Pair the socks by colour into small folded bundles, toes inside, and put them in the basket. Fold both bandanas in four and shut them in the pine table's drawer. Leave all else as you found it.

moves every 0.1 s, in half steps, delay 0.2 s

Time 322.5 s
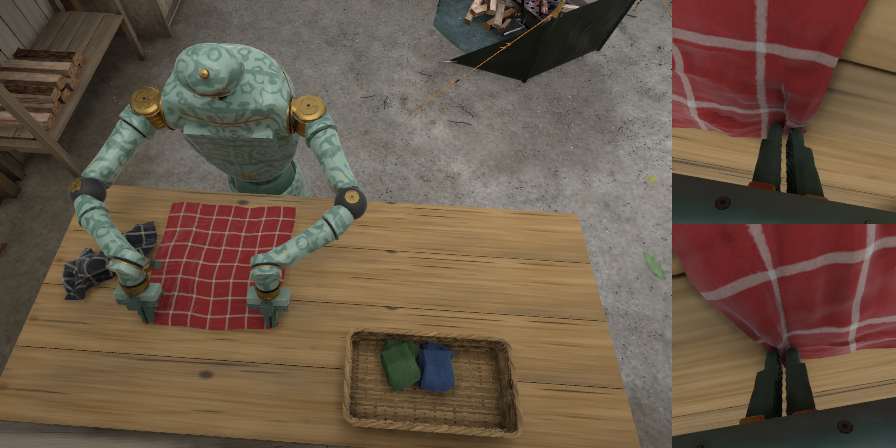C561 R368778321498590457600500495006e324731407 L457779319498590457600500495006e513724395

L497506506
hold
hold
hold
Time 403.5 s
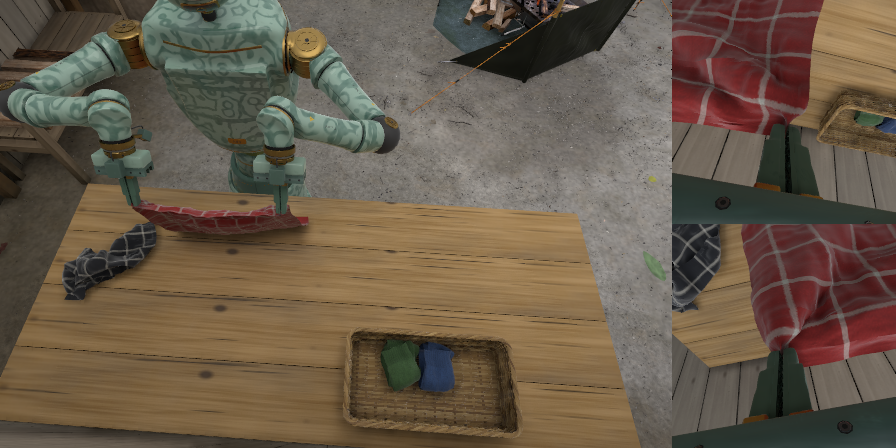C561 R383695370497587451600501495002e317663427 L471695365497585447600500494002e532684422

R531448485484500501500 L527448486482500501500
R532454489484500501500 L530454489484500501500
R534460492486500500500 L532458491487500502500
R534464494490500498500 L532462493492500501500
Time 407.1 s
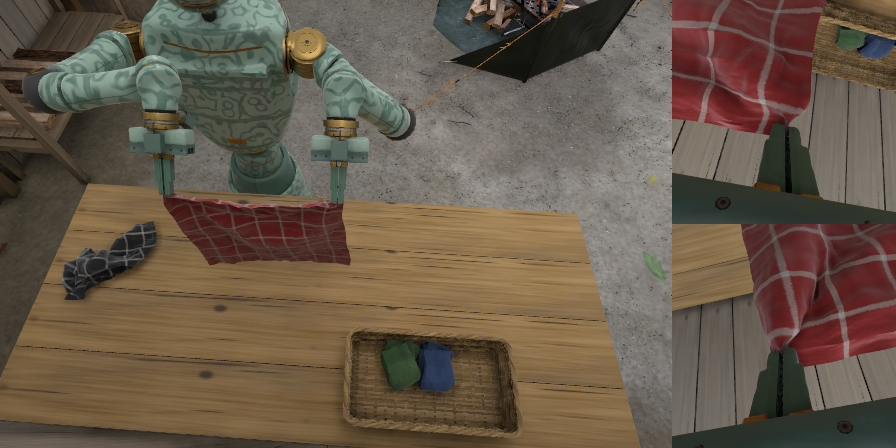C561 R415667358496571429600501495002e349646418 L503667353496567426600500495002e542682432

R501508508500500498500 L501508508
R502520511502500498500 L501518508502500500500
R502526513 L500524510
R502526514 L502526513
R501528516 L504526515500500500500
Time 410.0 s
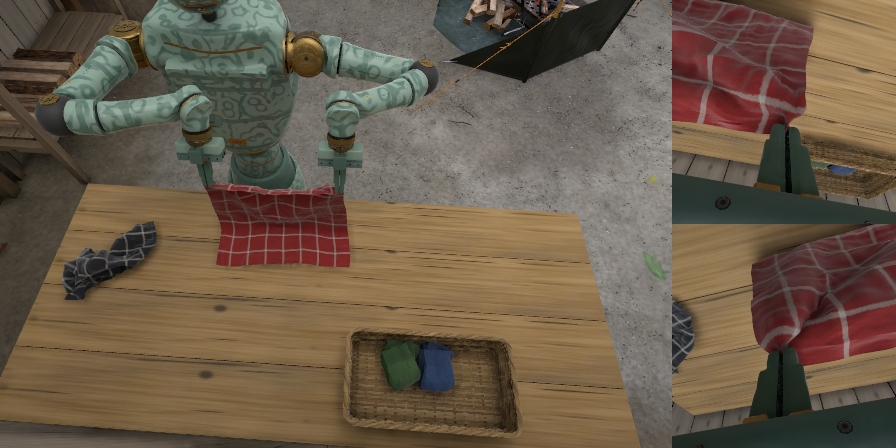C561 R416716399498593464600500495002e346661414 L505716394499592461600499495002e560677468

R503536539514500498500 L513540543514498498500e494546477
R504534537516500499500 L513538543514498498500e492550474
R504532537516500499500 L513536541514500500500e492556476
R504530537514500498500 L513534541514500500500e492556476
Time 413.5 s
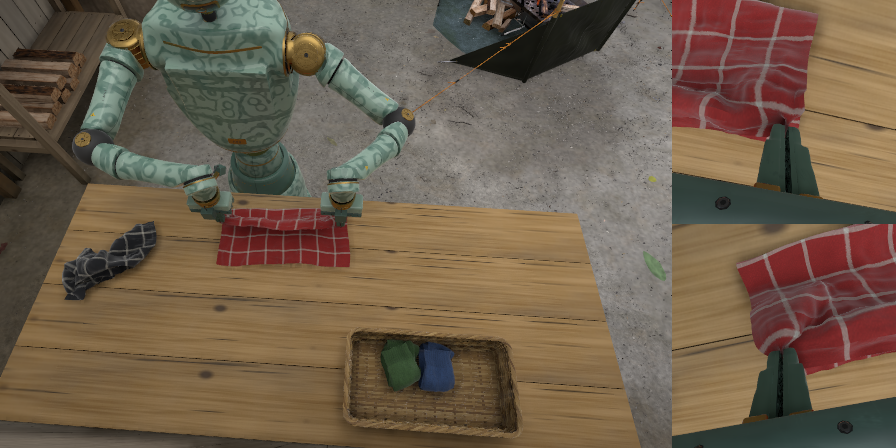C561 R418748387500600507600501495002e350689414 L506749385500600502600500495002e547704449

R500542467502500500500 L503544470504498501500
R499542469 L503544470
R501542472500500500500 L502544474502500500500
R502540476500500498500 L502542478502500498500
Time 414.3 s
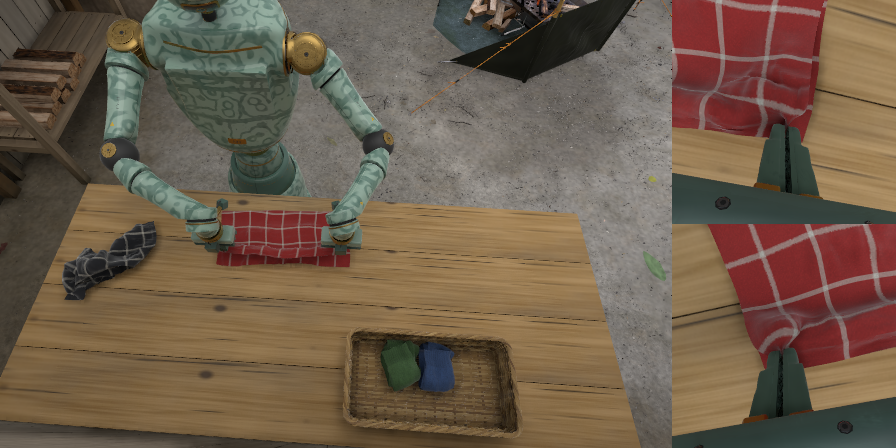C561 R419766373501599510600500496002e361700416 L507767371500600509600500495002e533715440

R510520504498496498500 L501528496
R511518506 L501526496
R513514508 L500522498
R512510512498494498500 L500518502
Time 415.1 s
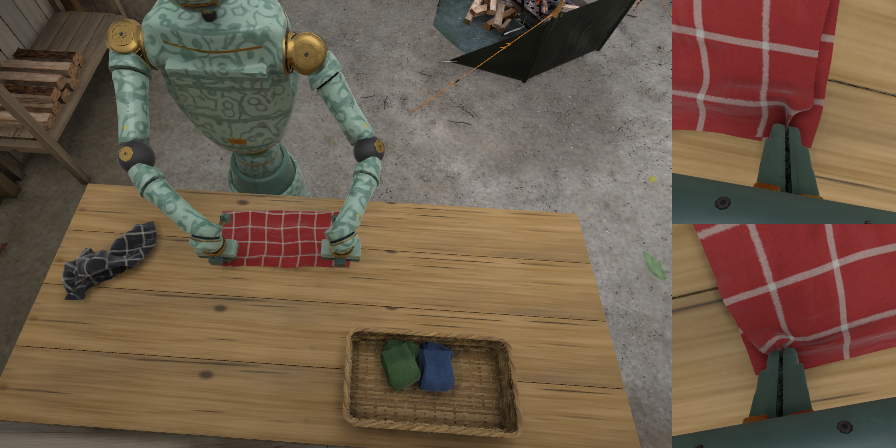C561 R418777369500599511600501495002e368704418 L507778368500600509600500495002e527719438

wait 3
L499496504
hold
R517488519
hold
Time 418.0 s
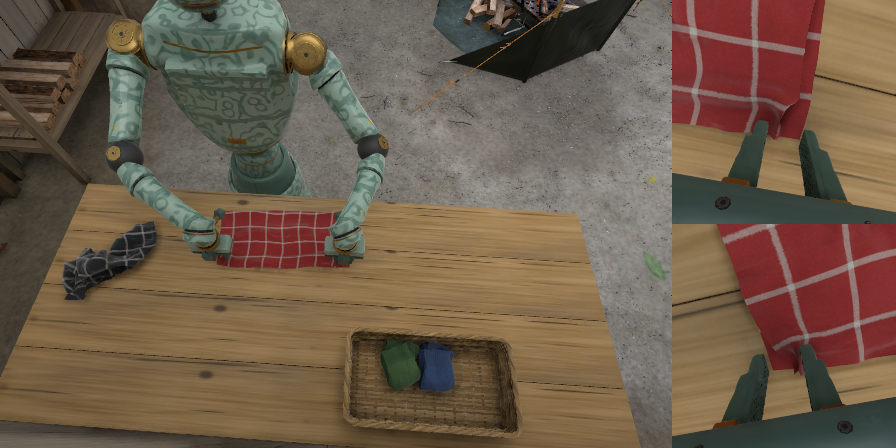C561 R414772371500600509600501495031e359702418 L509772368500600506600500495030e531717440

R504444525498498500500 L501448506496498501500e481490470
R503462519 L501466504
hold
L501498504
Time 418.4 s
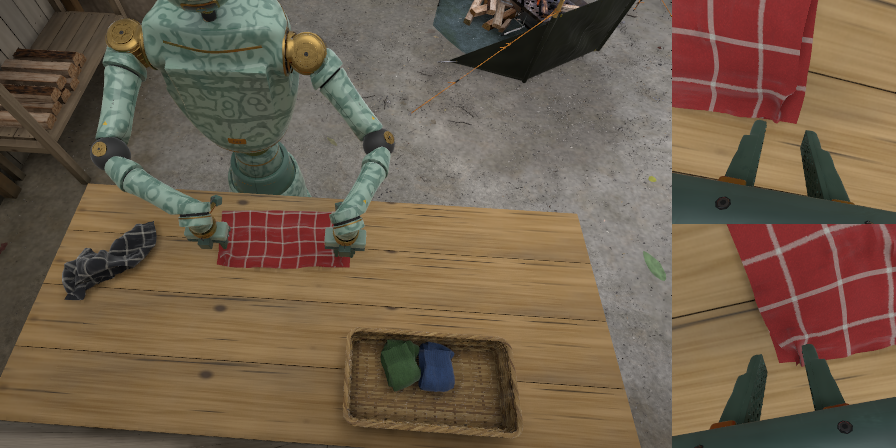C561 R414761375500600507600500495034e354698416 L509763368500600503600500495033e534714440

L501498504498500500500
hold
hold
hold
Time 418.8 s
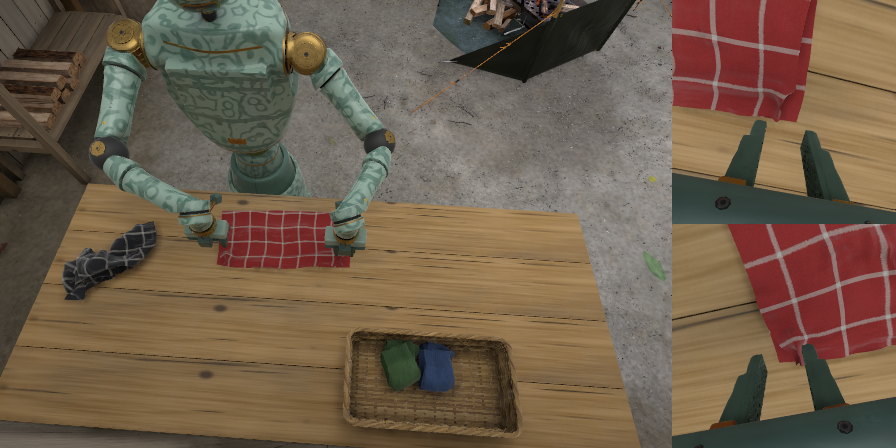C561 R414761375500600508600500495034e354698416 L509762368500600502600500495033e534714441

hold
hold
R498500502 L499500504
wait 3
R498496512498500500500 L486494502500514500500
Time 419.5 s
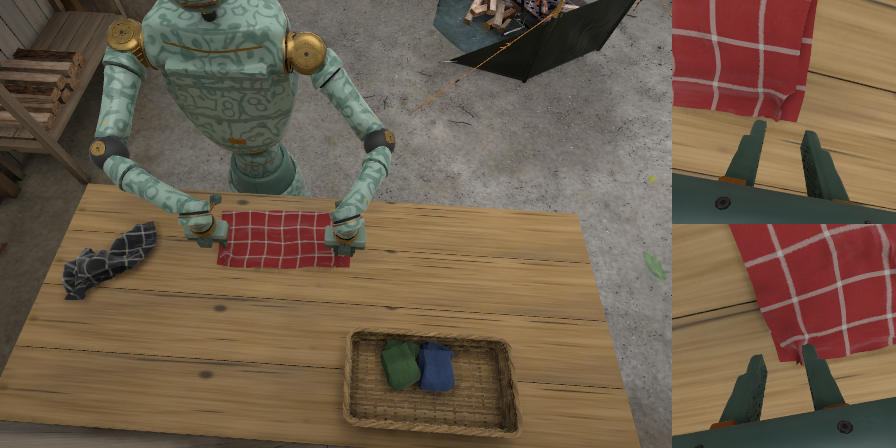C561 R414762375500600508600500495034e354698416 L509762368500600502600500495033e534714441

R495496519 L467488500498530502500
R492496521498498500500 L457486501498538502500
R492496521498498500500 L459488503498538502500
R494496521 L459488501498538502500
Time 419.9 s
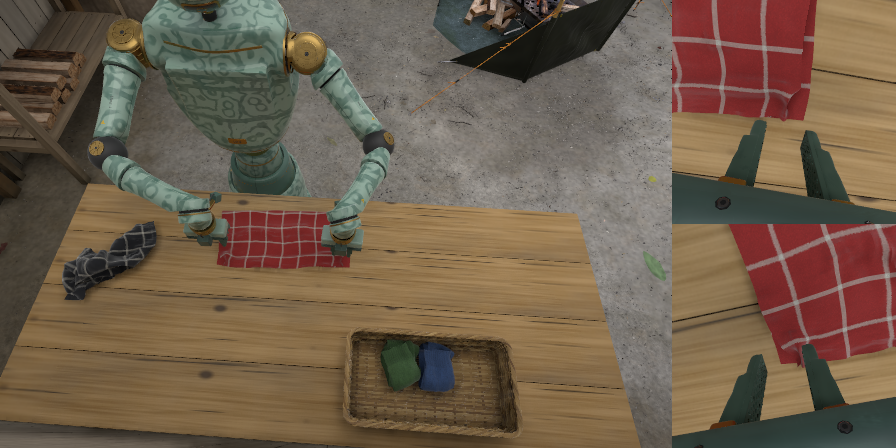C561 R414761376500600507600500496034e353698416 L506761368500600502599501485033e533714439

R494498521498500502500 L459490501498538502500
R495498519496500501500 L459490501498538502500
R495498519 L459490501498538502500
R494498521498498500500 L457490501498538502500
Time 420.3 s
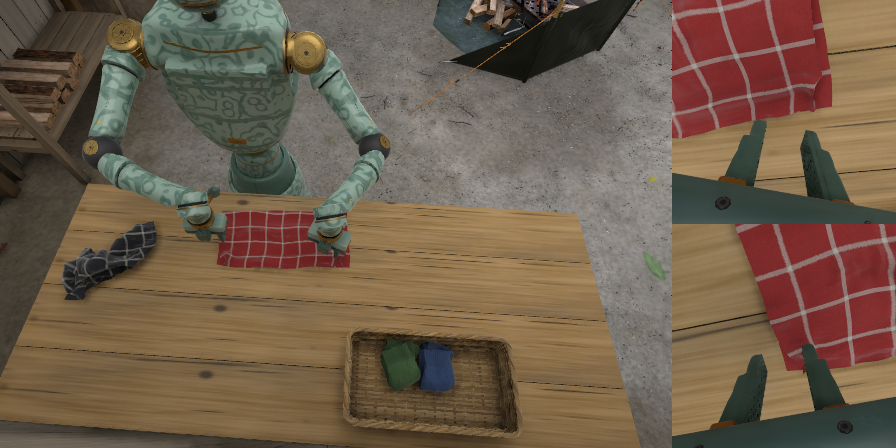C561 R412761380500600505600500496034e348698417 L496759368499600501589502455033e529715436

R494498521 L459492503498538502500
R497498520498498500500 L459494503498538502500e441514463
R499498520 L459494503498536502500
R497500520 L457494503498536502500
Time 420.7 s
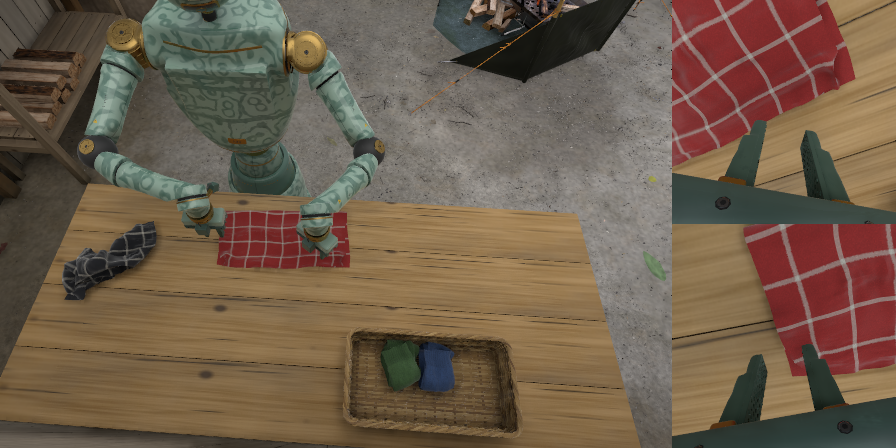C561 R411761384500600504600500497034e346698418 L487758367498600501573502431033e525716433

R497500520498498500500 L461492501498538502500
R499500520 L459494503498538502500
R499498520498498502500 L459494503498538502503
R499498520 L461496503498536502500
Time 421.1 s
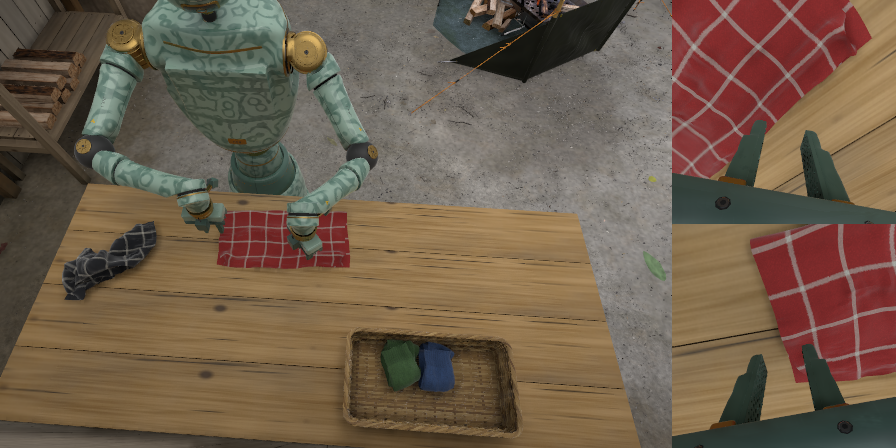C561 R410761387500600503600500498034e344698418 L480757367497600500554502416033e521717431

R499500518498500500500 L461496503498536502500
R501500518498498500500 L461496503498538502500
R501500518 L459494503498538502500
R503500519 L461496503498536502500
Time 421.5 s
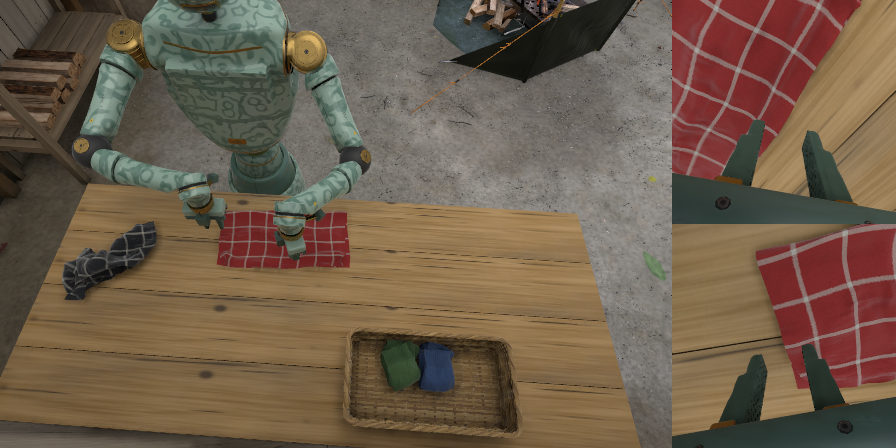C561 R410760390500600502600500499034e342698419 L471756367496600501529502404036e516718428

R503500519498500500500 L461498505498536502500
R505500519 L461498505498538502500e437506479
R503500519 L461496505498538500500e435504479
R505502519500498500500 L461498505498536500500
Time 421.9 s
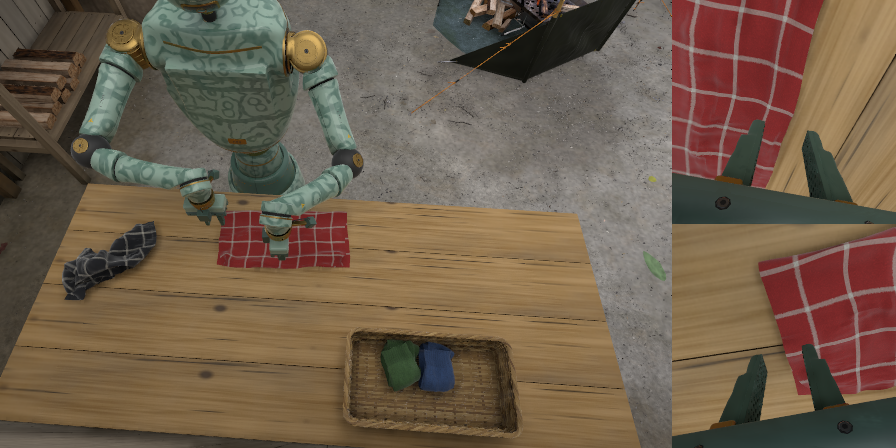C561 R410760393500600501600500500034e341698419 L463756367495600501501501400036e510719426

R503504517 L462500506498536500500
R505504517 L462500506498536500500
R505504519 L461500505500536500500
R505504519 L460502507500536500500
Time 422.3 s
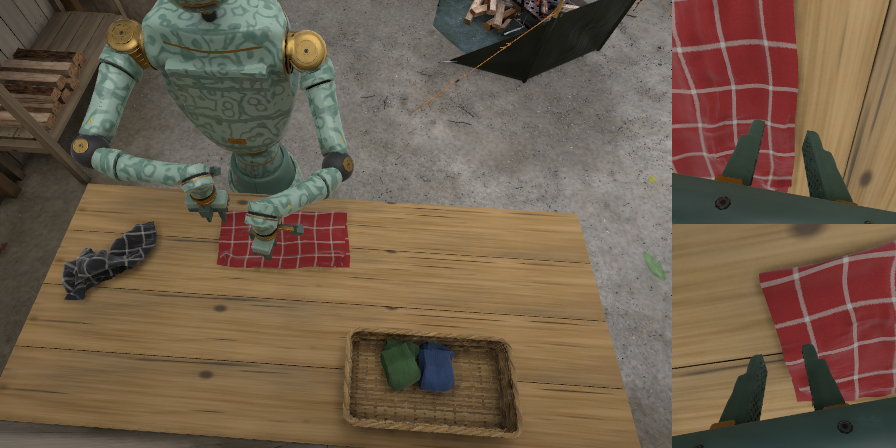C561 R411761396500600500600500501034e341699419 L454757367496600502474500403036e503720424

R503504519 L462504508500538500500
R505506519 L462506508498538502500
R505506517498498502500 L462506508498536502500
R505508517 L462506510500536500500
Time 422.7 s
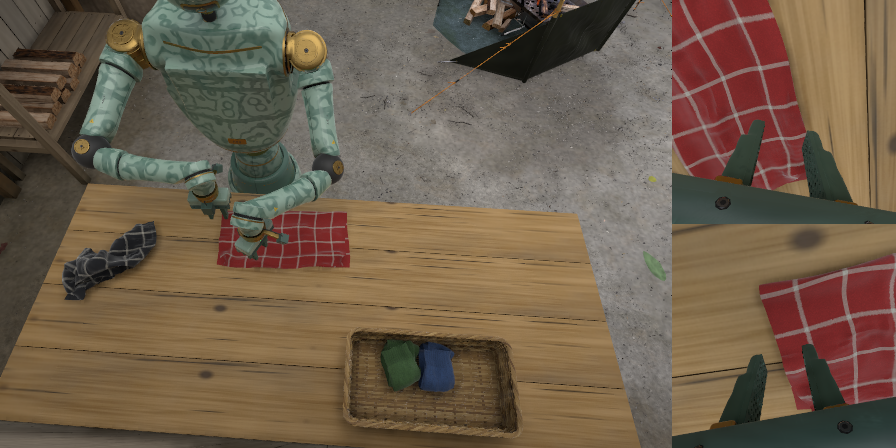C561 R412762400500600501600500501034e341700420 L445758367496600503445501416036e495720422

R505508519500498500500 L464506510500538500500
R505508519 L464508510500538500500
R505508519 L464508510498536500500
R505510519 L462508510498536500500
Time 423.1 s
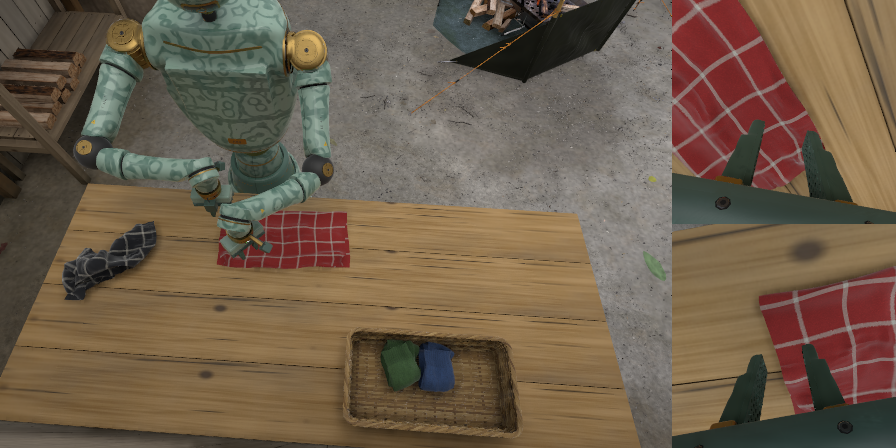C561 R413763403500600500600500502034e342701420 L437760368497600504424500434036e487721421

R505510519 L464510510500536500500
R505510519 L464512510500538500500
R505510517e509522508 L463512512500538500500
R505510517 L465514512500538500500
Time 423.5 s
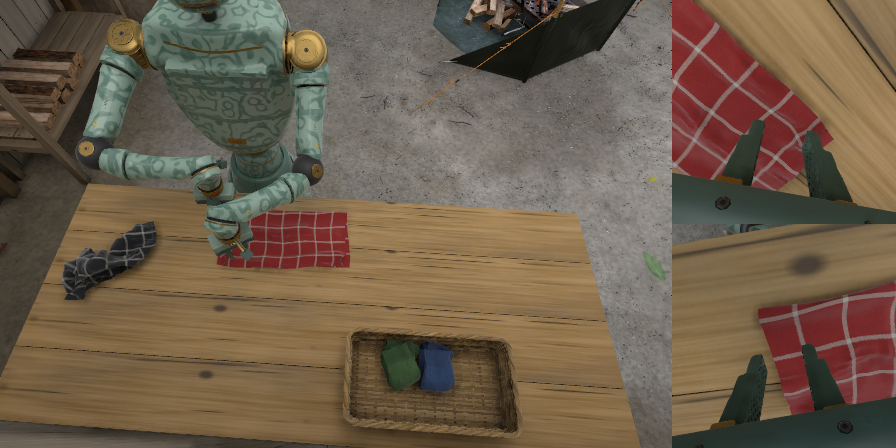C561 R413765406500600500600500502034e342702420 L430763368498600505411501454036e482721421

R505510519500498500500 L465514512500536502500
R505510519 L465514512500536502500
R505512517 L467512513500536500500
L480506511500522500500
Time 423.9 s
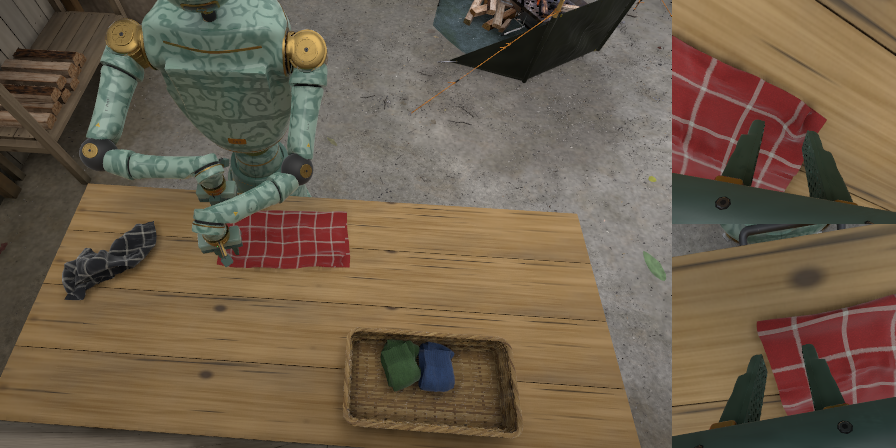C561 R414767409500600500600500503034e343705421 L421767369499600505401500484036e473719421

hold
R501500504
hold
L502498511500500500500
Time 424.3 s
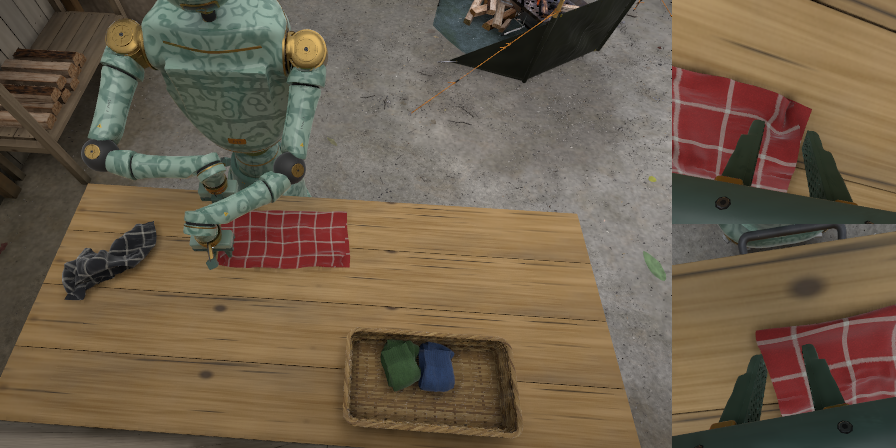C561 R415769410500600500600500503034e343706422 L417769369500600505400500497036e470719421

hold
hold
R501500506
hold
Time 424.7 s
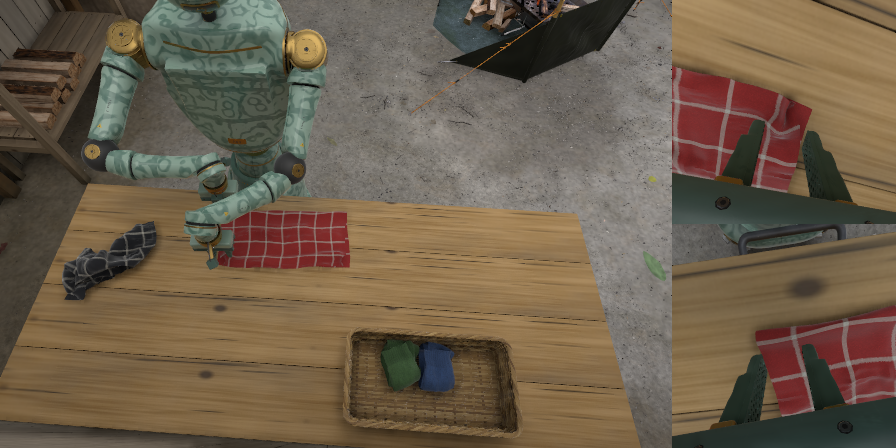C561 R415769410500600500600500503034e343706422 L417769370500600505400500497036e470719421

hold
hold
R499512504 L503508509
R499524506 L501518508500500498500
R497530508 L500522510501500496500
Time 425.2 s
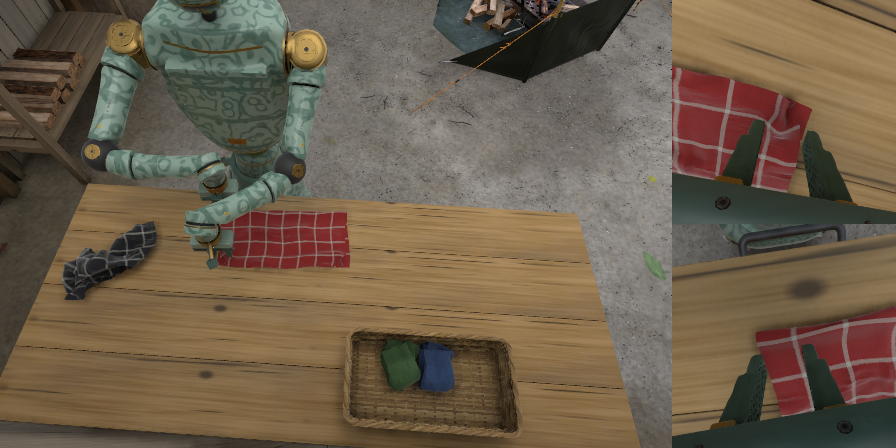C561 R415769411500600500600500503034e343706422 L417769370500600505400500497036e470719421

R497526508 L500518510
R499522508 L500516510498500498500
R499520504 L500514510
R499518504 L500512510
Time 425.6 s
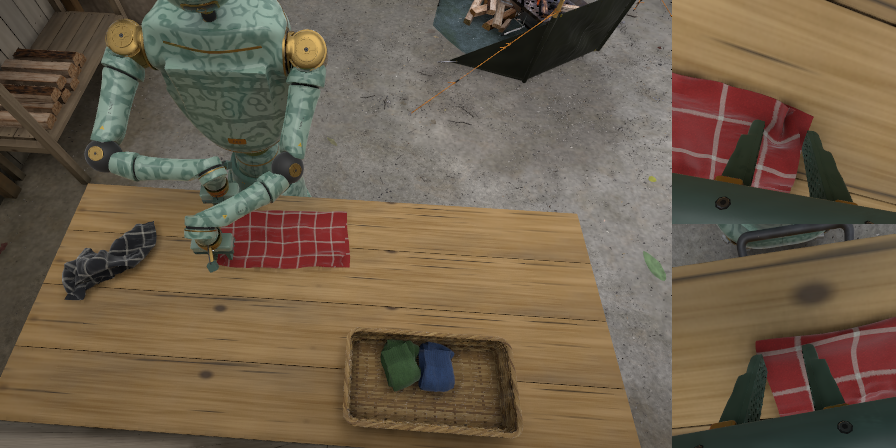C561 R414775412500600500600500503034e343710424 L416774369502600505400503497036e468719422

R499516504 L500510510
R501514504 L498508510500502500500
R501514504500500498500 L498506512
R499512504 L498502512
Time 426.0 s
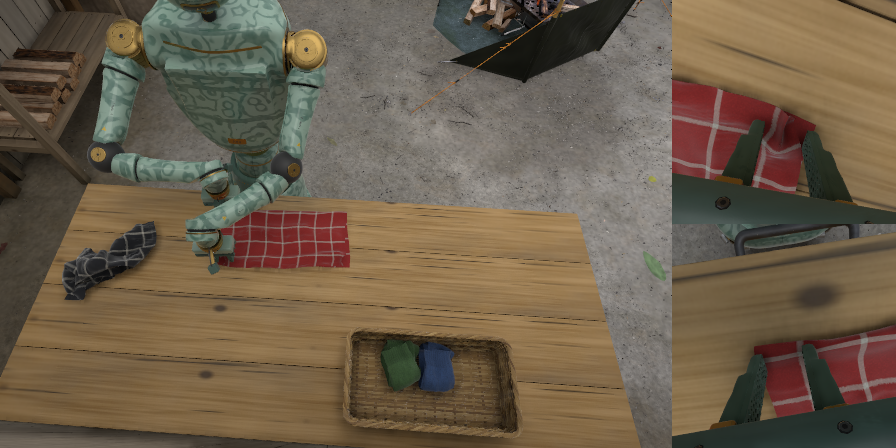C561 R414778411500600500600500503034e343711425 L417778369503600505400503497036e468719422

R499510504498500498500 L498500512
L498496510500502502497
R499508504500500500500
L496494510
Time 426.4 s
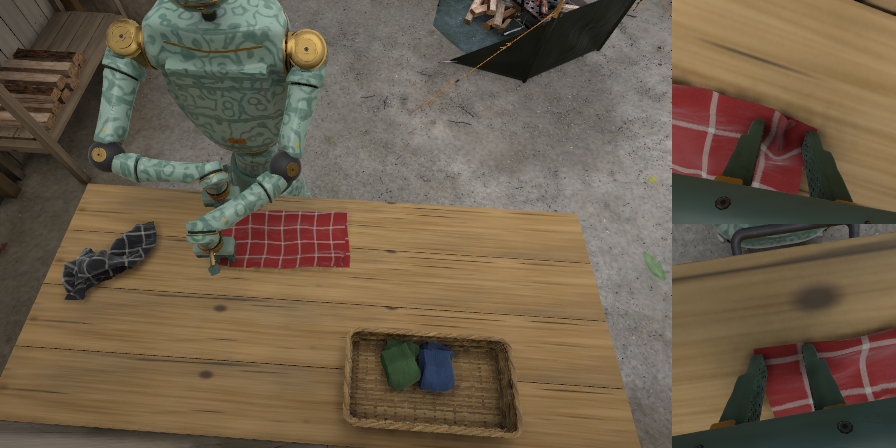C561 R414779412502600500600498503034e343713426 L417780369504600505400504498034e467719422

hold
L496494510498502502500
hold
L496494511498502502503
hold
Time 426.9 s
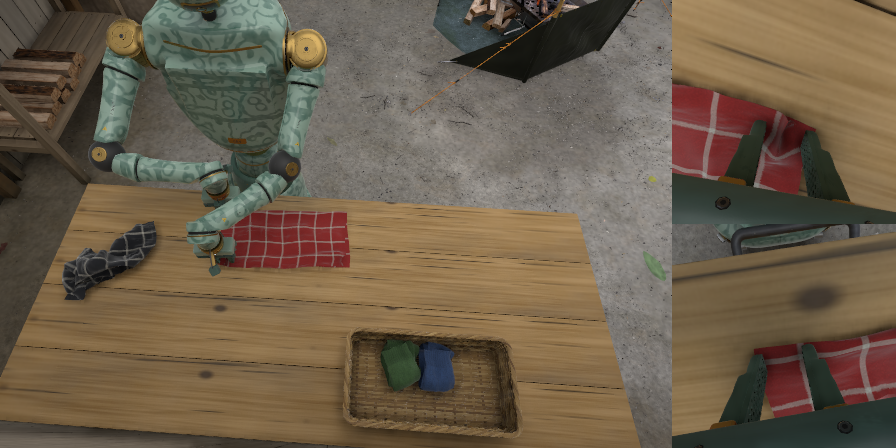C561 R414779412502600500600498503034e343713426 L417780369504600505400504497034e467719422

L492494511498502502497
R499508504500500500496 L494494511498502502495
R503508505 L496494511
R506508503500500498494 L498494510500504500496
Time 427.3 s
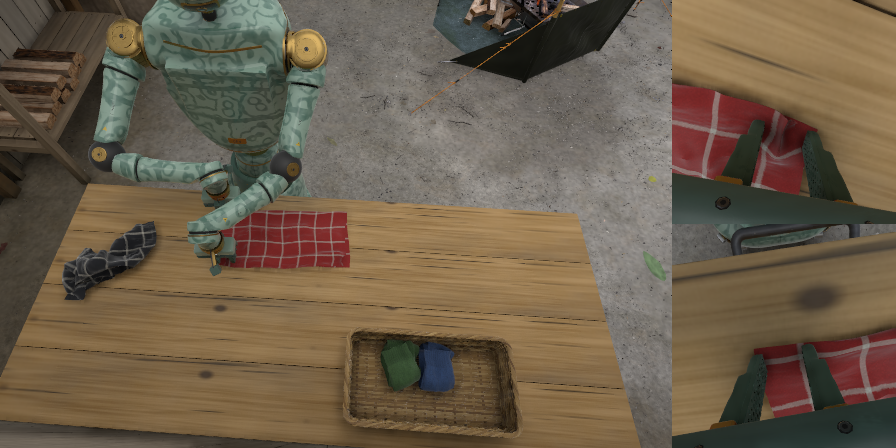C561 R414779412501600500600499503034e343713426 L417780369503600505400504497034e467719422

R508508503 L500494510
R508508503500500498495 L502494511498502500495
R510508504 L502496511498502500500
R510508504500500498496 L502496511498504500496
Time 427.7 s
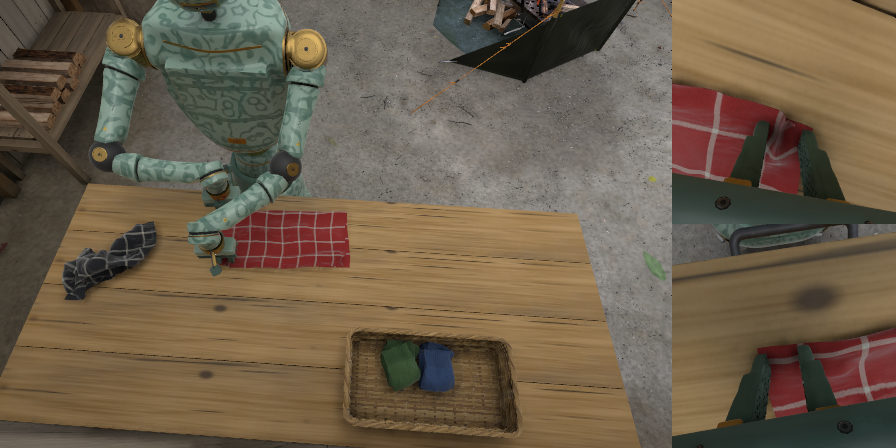C561 R415779412502600500600498503022e343713426 L418780369504600506400504497024e468720422

R508508503 L500496512498504498500
R507508505500500498496 L500496512498502500495
R507508505 L500496512500502500500
R507508505500500498495 L500496510500504500496
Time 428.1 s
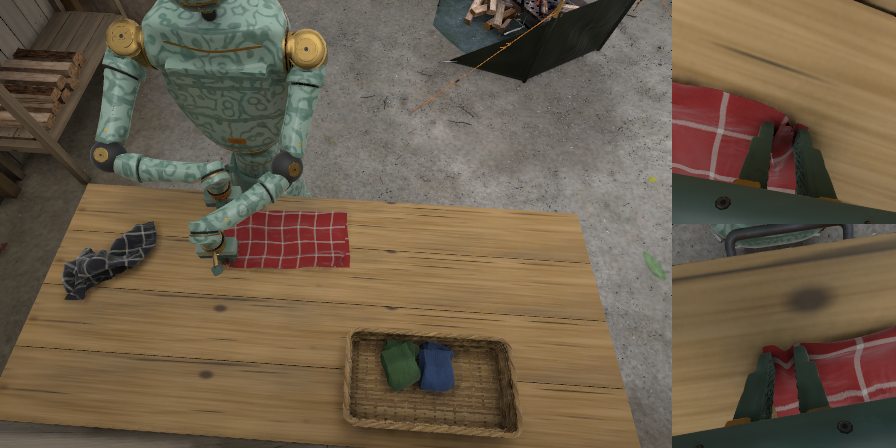C561 R416779411502600500600498503019e344713425 L419780369506600505400506497020e468720422

R507508505 L500496510
R505508505503500496497 L500496510498502500497
R505508505
R505508505500500498497 L500496512498502500496
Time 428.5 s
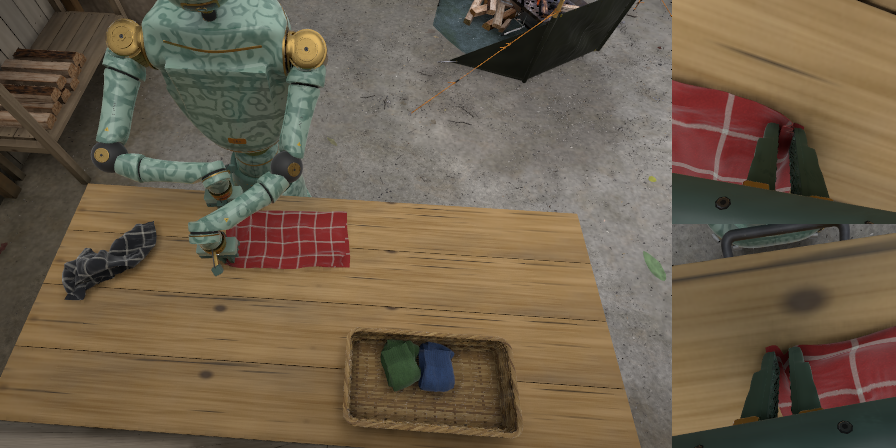C561 R417779412503600499600497503011e344713425 L420780369507600505400507497012e468720422

L500496512
R503508505 L500496510500502500495
R503508505 L500496510500502500495
hold
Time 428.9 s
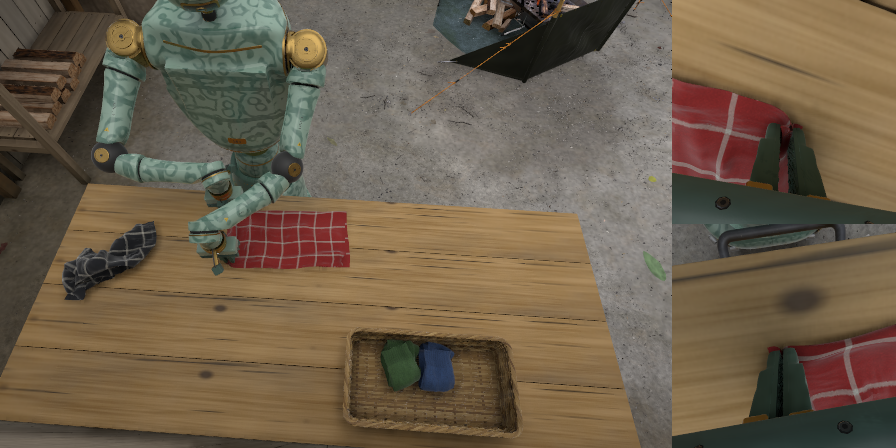C561 R418779411504600500600496503002e344713426 L420780369508600505400508497003e468720422

hold
hold
L496496510500502502490
hold
hold
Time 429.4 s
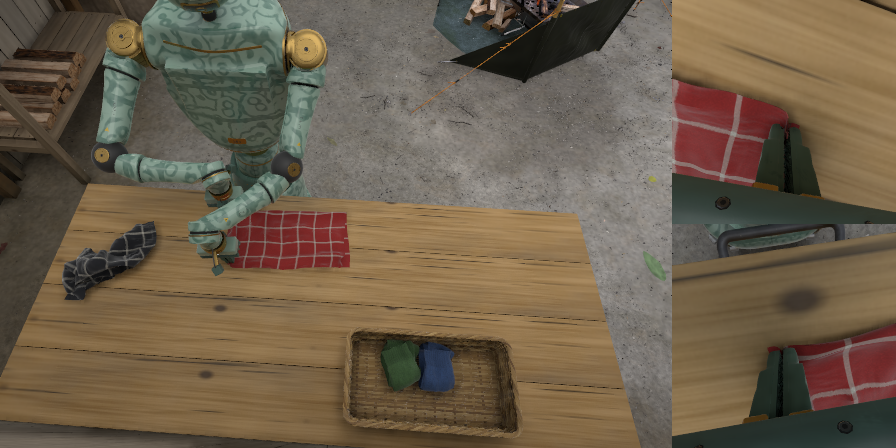C561 R418779411505600500600495503002e344713426 L421780369509599505400509497003e468720422

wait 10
L498496512498502502500
hold
hold
hold
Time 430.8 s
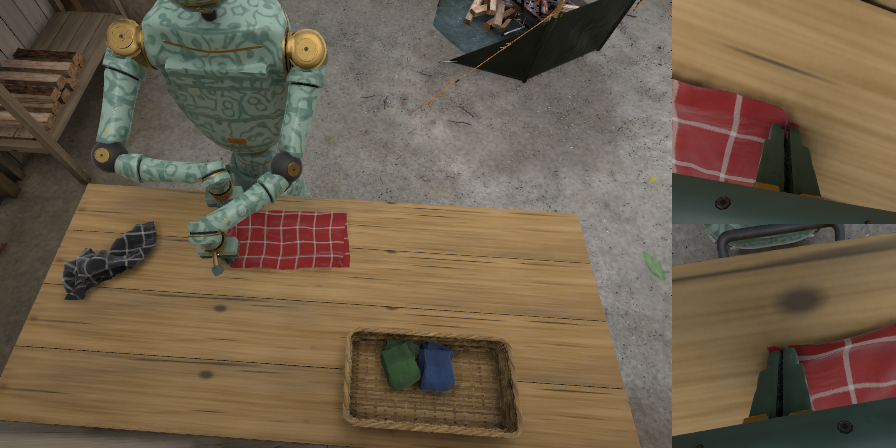C561 R418779411505600500600495503002e344713426 L421780369509599505400509497003e468720422

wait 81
R503508505
hold
hold
hold
hold
hold
hold
hold
hold
hold
hold
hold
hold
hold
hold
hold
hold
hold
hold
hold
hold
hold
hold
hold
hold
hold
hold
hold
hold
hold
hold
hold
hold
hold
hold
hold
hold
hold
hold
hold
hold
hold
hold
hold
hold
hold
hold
L498496510
R503504505 L498492510499502504500
R505498505502500502500 L500486510499502506500
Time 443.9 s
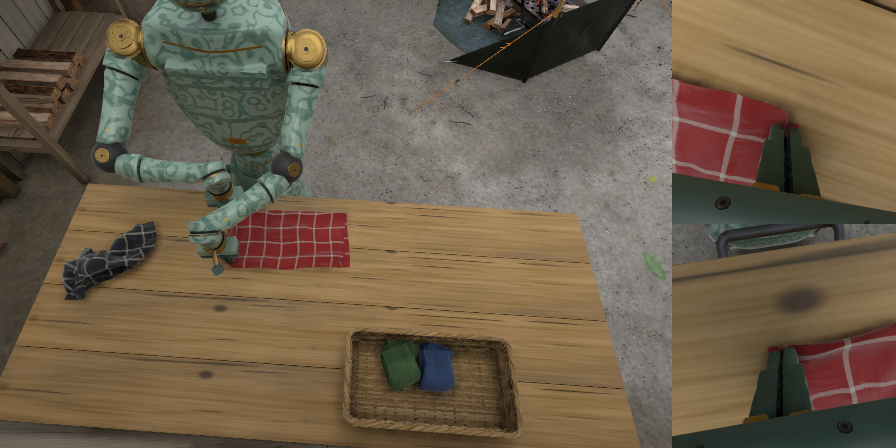C561 R418779411505600500600495503002e345713426 L421780369509599505400509497003e468720422

R507486505 L505478509499500506500
R509474506499500504500 L507468509499500508500
R510466504 L507458509501500508500
R510462502499500504500 L508452510501502506500
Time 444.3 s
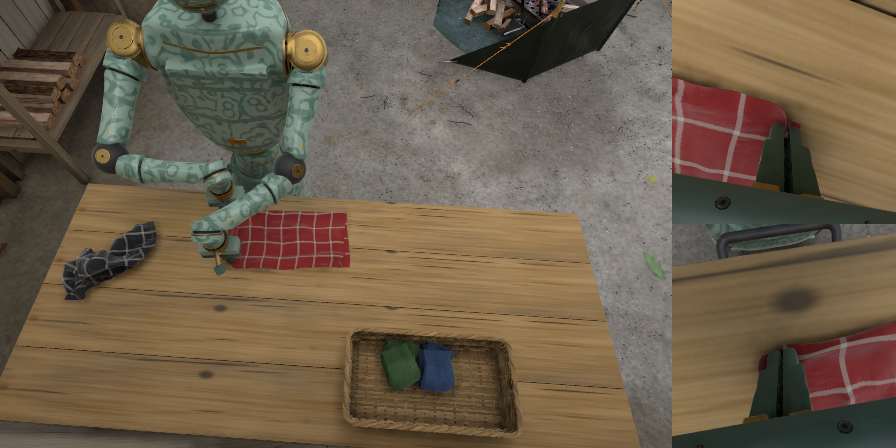C561 R419777411503600500600497503002e345713425 L422778369506600505400506497003e470721422

R512454502501498504500 L509446508499502506500
R513454504501498504500 L511448508499502506500
R510470504 L509464508
hold
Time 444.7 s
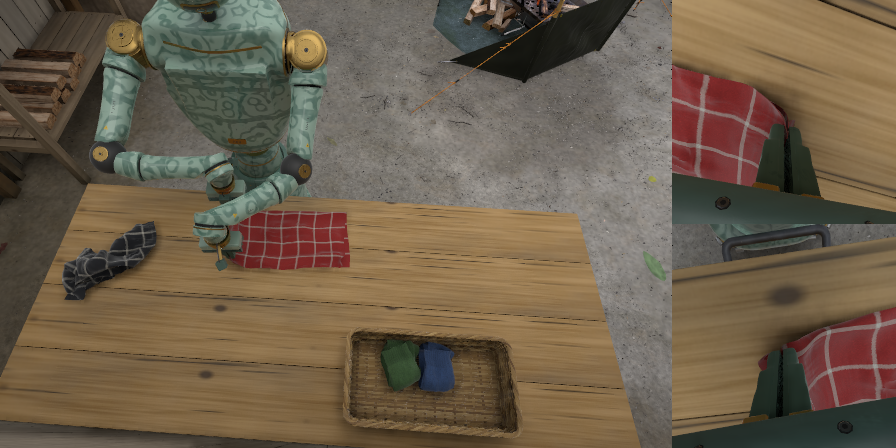C561 R421768411501600500600499503002e348707421 L423769369502600505400502497003e475721422

L503498509500498500500
L501498508
hold
L503496509
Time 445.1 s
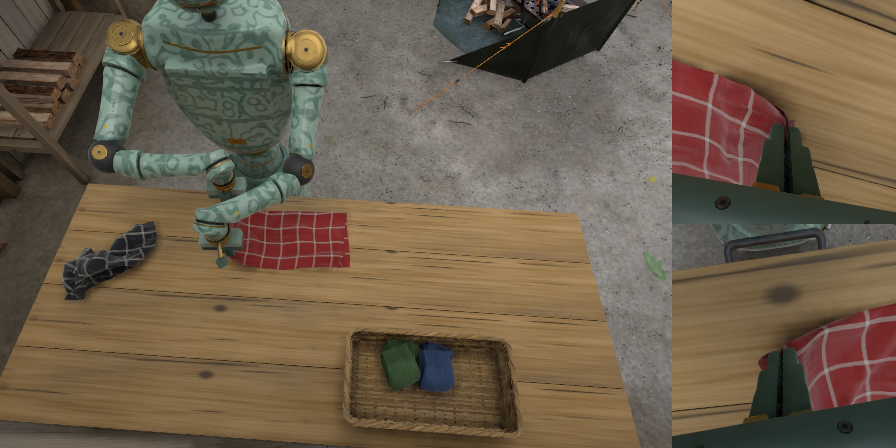C561 R421766411500600501600500503002e350704419 L424766369500600505400501497003e476720421

R510486502500498500500 L513482508502498500500
R522464502500494500500 L527460507500494500500
R533448500500492502500 L538444505500490502500
R535446500500492502500 L542440503500490500500
R531446499500492500500e528480489 L540440501500490500500
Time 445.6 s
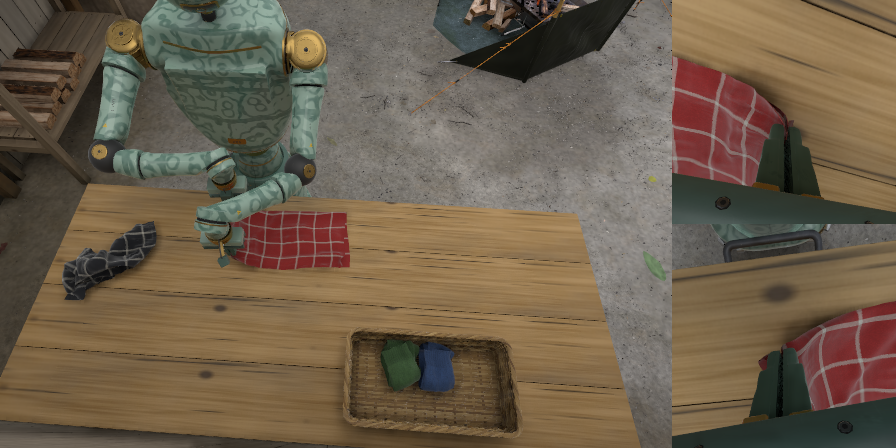C561 R423763411500600501600500505002e351702418 L426763369500600505400500496003e479720421

R529446499500490500500 L538442501500490500500e519456471
R527448499500490500500 L539442499500490500500e524448470
R527450497498490500500 L539440497500490500500e523442472
R523450498498492500500 L537442498500490502500e519448475
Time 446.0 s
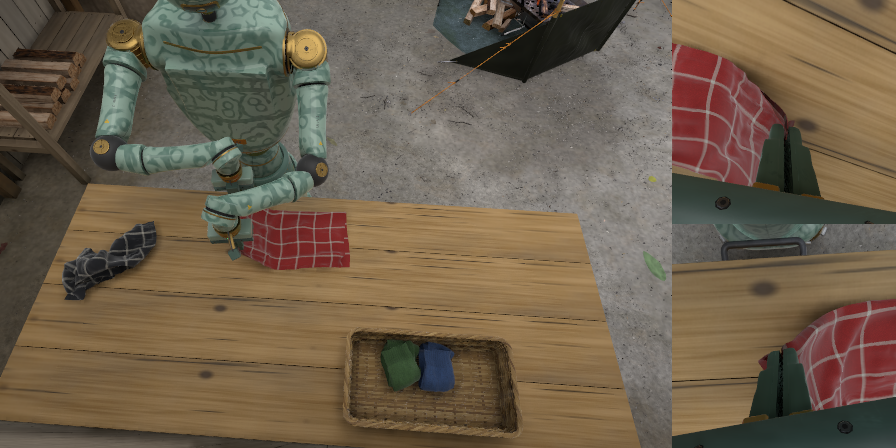C561 R430750410500600501599500513002e359692414 L435750368500600504401500488003e491711415

R519448497500492500500 L537442498500488502500e511456482
R517450497496486501500 L537446496496484501500
R516450493489480504500 L536446492489480504500
R512450488487476506500 L536446492485476505500
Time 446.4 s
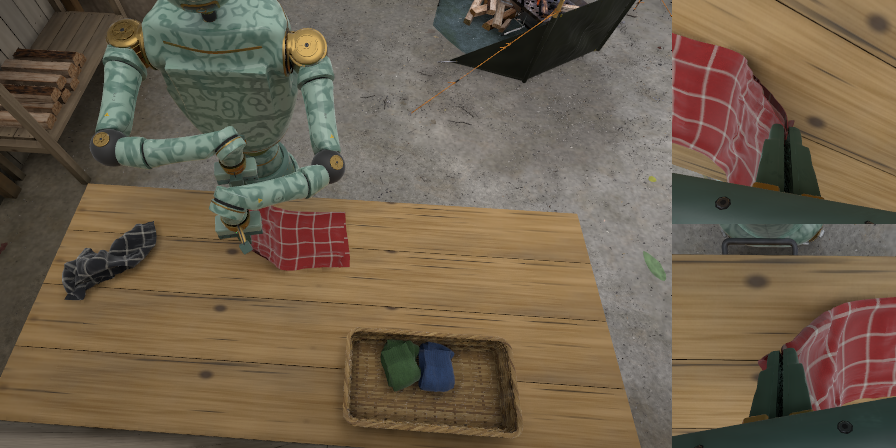C561 R434741409500600500598500518002e362686413 L442741367499600505402500482003e499704413

R509450483487474506500 L538446490485474505500
R505450481485474505500 L538448490485474505500
R504450476485474505500e508492499 L538448490485474505500
R504450474487474506500e506498499 L538448490485474505500
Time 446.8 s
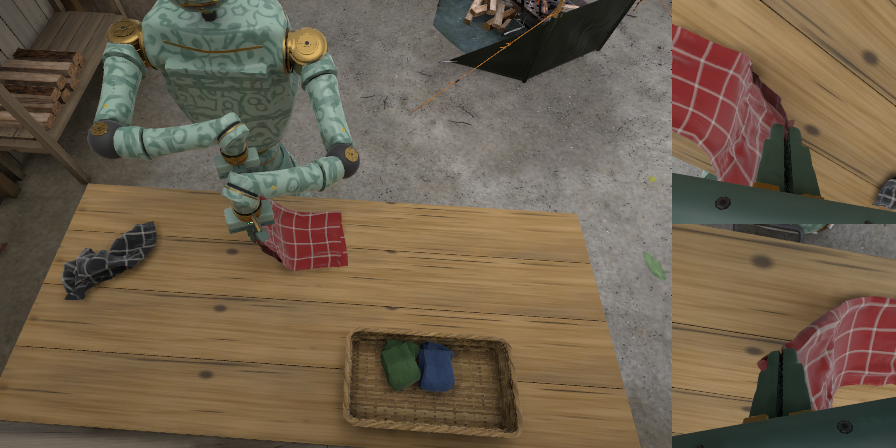C561 R436730405497600492594506534002e366677412 L450730365496600496406495467003e508698413

R503450472487474506500e502498500 L538448490486474508500
R503450470485476505500e502500500 L536450490486474508500
R501452470485476505500 L536450492485474505500
R501454470485474505500 L534452494485474505500
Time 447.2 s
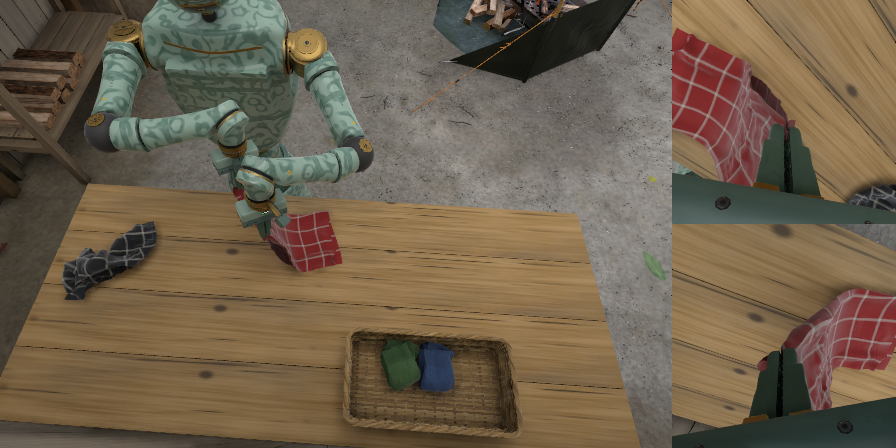C561 R437720399496598481585513550002e368670412 L458720362493599485414486451003e517693415

R502452468485474505500 L532450491485474505500e491496494
R503454468485476505500 L530452493485474505500
R503456470485476505500 L527456497485474505500
R503456472486476508500 L523456498486476508500
